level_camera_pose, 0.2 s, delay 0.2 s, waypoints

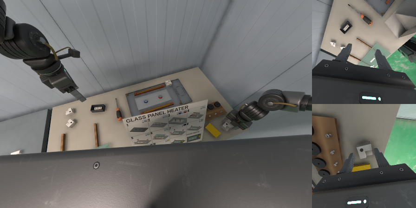R 470 655 217, 0 100 0, 63 0 -78, 58. L -324 353 255, 0 100 0, 67 0 -74, 70. Base. Camera 1551, 0 87 49, 100 0 0
R618664304500600500563500422058 L419588314500600500567500426070 B500500500

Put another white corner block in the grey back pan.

R618668304500600500564500423058
